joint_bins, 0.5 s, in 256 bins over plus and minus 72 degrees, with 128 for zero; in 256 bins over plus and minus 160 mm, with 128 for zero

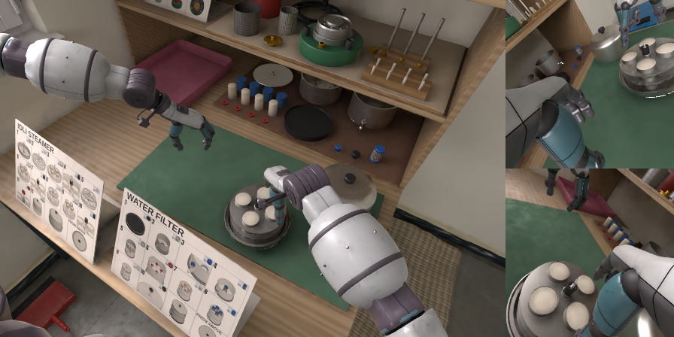R joints 87 51 -75 115 64 -55 16, 656 -90 172, 0 1 -100, 66 75 0, 77, tips 22 -8 153, 21 123 154, 9 55 93. L joints 126 63 -122 113 81 -32 10, 674 245 187, 0 0 -100, -73 68 0, 63, tips 21 -16 153, 34 -100 155, 9 -100 155. Torso joints 483. Base. Camera 201 -303 926, 53 34 -77, 58 -82 3

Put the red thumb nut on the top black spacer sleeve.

124 138 126 117 141 140 104 99 128 141 128 128 114 128 128 128 128 128 128 128 128 128 128 128 136 128 128 128 128 128 128 128 128 128 127 128 128 128
